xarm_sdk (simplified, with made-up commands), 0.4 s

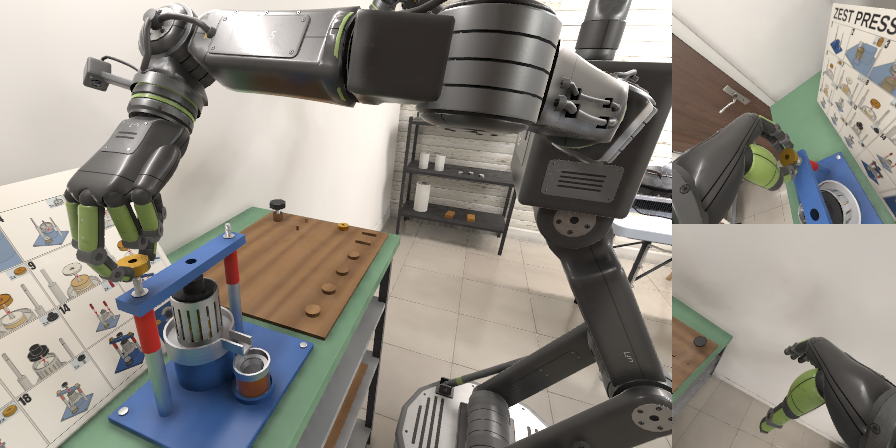R 548 -220 415, 0 0 -100, 100 0 0, 96, tips 15 -12 123, 21 106 124, 4 106 125, -13 107 122, -28 104 102. L 493 599 231, -1 0 -100, 10 -100 0, 21, tips 16 -27 124, 25 -62 126, 7 -63 125, -10 -43 56, -22 -41 51. Base. Camera 193 816 416, 32 -85 -41, -93 -37 4
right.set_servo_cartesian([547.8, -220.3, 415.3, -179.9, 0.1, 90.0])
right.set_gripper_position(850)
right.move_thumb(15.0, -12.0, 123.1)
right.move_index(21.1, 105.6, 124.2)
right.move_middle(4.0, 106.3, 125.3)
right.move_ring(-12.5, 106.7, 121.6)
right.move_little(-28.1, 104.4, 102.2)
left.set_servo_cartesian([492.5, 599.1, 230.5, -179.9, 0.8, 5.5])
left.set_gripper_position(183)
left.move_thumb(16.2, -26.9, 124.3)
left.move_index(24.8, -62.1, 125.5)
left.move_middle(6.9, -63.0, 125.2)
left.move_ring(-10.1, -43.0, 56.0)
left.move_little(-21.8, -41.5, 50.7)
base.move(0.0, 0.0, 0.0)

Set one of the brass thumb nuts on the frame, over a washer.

right.set_servo_cartesian([547.7, -220.2, 415.2, -179.9, 0.0, 90.0])
left.set_servo_cartesian([492.1, 599.2, 223.3, -179.9, 0.7, 5.4])
left.set_gripper_position(53)
left.move_thumb(18.1, -48.3, 118.0)
left.move_index(21.9, -51.7, 121.6)
left.move_middle(5.6, -51.7, 120.4)
left.move_ring(-10.2, -43.2, 55.8)
left.move_little(-21.4, -41.5, 50.7)
